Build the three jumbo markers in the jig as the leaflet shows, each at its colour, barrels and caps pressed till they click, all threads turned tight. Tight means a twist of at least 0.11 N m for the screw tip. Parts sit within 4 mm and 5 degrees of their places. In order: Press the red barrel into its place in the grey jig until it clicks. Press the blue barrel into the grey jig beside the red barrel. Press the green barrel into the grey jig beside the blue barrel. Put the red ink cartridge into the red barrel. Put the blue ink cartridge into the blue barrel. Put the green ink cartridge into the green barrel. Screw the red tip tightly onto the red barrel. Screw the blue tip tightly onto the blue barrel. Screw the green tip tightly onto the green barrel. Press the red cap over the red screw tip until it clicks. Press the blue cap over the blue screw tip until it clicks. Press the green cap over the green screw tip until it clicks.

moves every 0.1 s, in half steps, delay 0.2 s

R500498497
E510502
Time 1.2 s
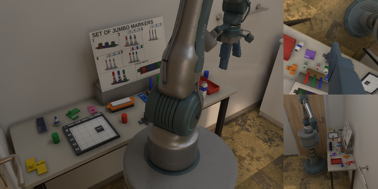C535 R583620474500600500429500429090e541503408

E535508
E569517
E599524
E615528
E609526
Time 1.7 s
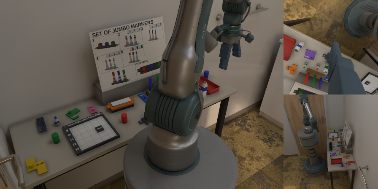C535 R583620474500600500429500429090e541503408

E584520
hold
hold
hold
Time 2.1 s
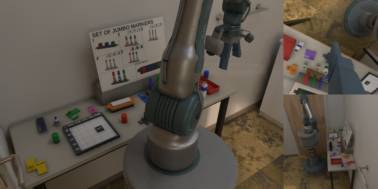C535 R583620474500600500429500429090e541503408

hold
hold
hold
hold
B499497500
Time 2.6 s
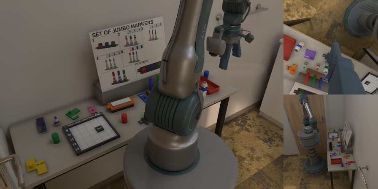C535 R583620474500600500429500429090e541503408

B497488500
B493475500
B488461500
B485449499
B483441499
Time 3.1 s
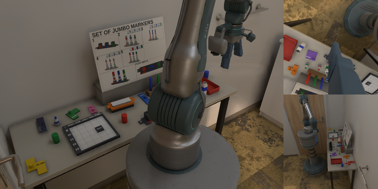C535 R589620477500600500429500429090e549503413

B482438499
B482440500
B484445500
B486453500
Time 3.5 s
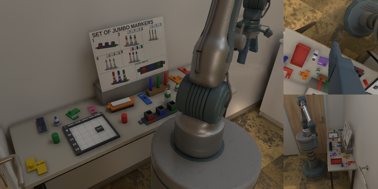C535 R611620489500600500429500429090e571503425

B490465499
B494480500
hold
hold
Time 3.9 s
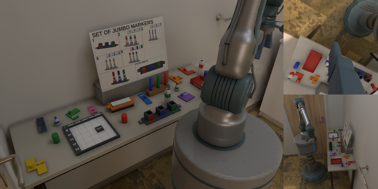C535 R628620497500600500429499430090e584502431

hold
hold
hold
hold
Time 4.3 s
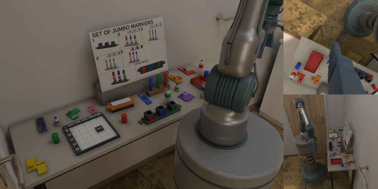C535 R627620497500600500429500429090e585503432

hold
R496502507500498500460
R489508520500498500460
R477516545500496500460
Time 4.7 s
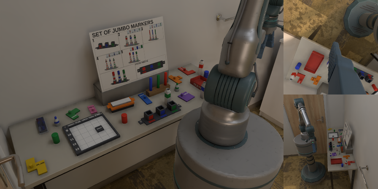C535 R627620498500600500429500429090e585503432

R469522565500492500460
R461528583500490500479
R457532591503490500500
R453534594503490500500
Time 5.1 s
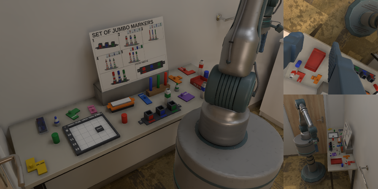C535 R622625510500600499433499426040e586506442

R455534594503490500500
R454534594503488500500
R456534594503488500500
R455534594503490500500
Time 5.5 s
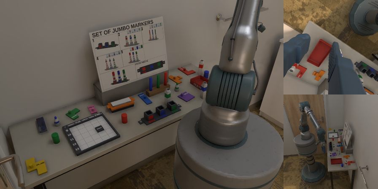C535 R614631527500600499437499422040e586514457

R456534594503490500500
R455534595503490500500
R457534594503488500500
R456534595503488501500
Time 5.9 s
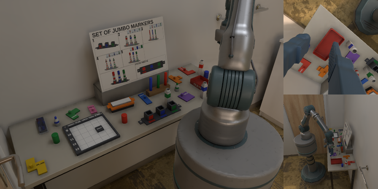C535 R604639547500600499443499418040e584524472

R456534593503488501500
R455532594503490501500
R456536594503490501500
R461548585503490501500
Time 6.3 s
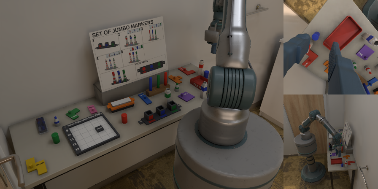C535 R595646566500600499450499413040e581539486

R466562571503492501500
R479566547503494501500
R489562523
R498544505
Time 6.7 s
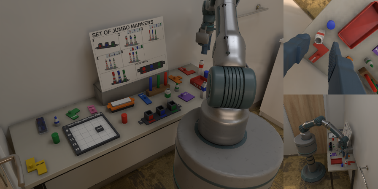C535 R587657583500600499456499410040e578557497

R499524498
R501508497
hold
hold
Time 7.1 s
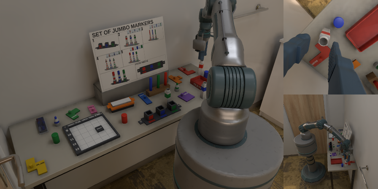C535 R587666585500600500456500410040e578561499

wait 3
R500494496
R499492494
hold
R500496496
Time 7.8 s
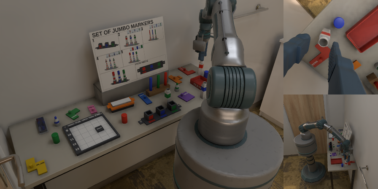C535 R587666585500600500456500410040e578560499

hold
hold
R501506497
R504518498499500498500
R504536498
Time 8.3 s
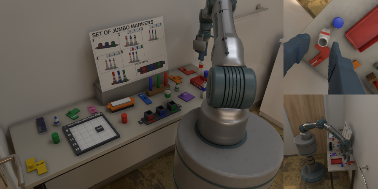C535 R587665585500600500456500410040e578561499

R503546501
R503550501
R503544501
R502532499
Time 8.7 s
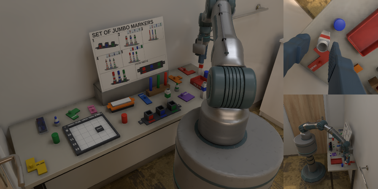C535 R587674585501600499456500410040e578567501

R502518499
R501506497
hold
hold
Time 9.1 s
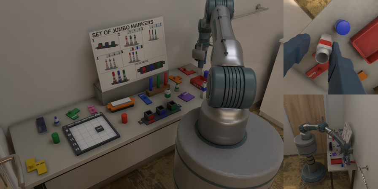C535 R588680586501600499456500410040e579571502

R501496497502500499468
hold
hold
R498498496
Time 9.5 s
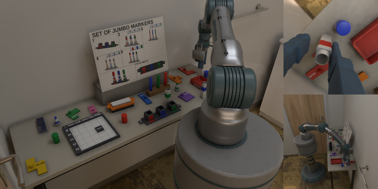C535 R588680586501600500456500410034e579570502

hold
hold
R500484496
R499468494
R493444481500496500500
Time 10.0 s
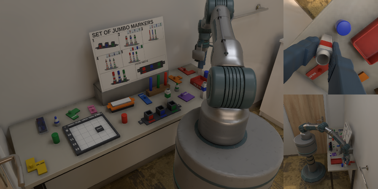C535 R588680586501600500456500410023e578570502

R486432462498492501500
R472442432500486500500
R461466406498480501500
R455482389498478501500
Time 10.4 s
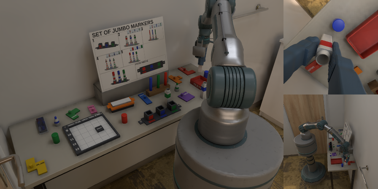C535 R586670581501600500460501409023e577556497

R455484389498478501500
R454486389498478501500
R453486389498476501500
R452486390498476500500
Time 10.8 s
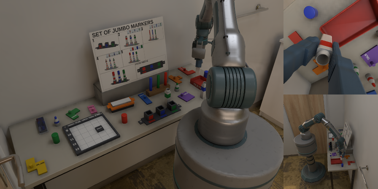C535 R576666557501600501476501403023e572538486

R451486390498476500500
R446486393498476500500
R443486394498476500500
R438484398498476500500
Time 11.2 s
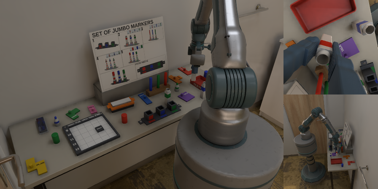C535 R567664538501600501491501400023e567525475

R435486400498474500500
R429486405498474502500
R423486408498474502500
R419484413498474502500
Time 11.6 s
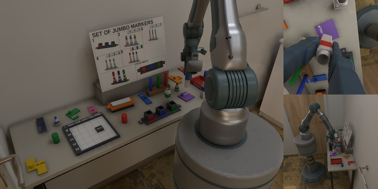C535 R555662518501600501509501400023e560517465

R413484416498472502500
R409484423498472502500
R405484427498474501500
R403484428499474502500
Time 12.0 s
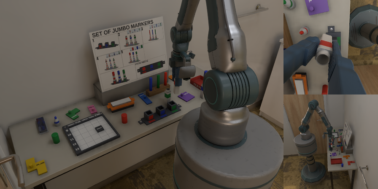C535 R538659501501600500527500404023e551512455

R402488429499472502500
R405498431499472502500
R412514437497474501500
R436538455496482503500
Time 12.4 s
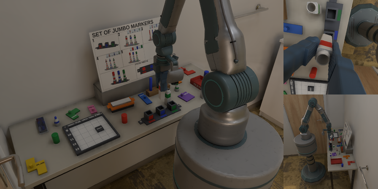C535 R520657486501600501545500411023e541510446

R463554476498490503500
R486548491
R497530498
hold
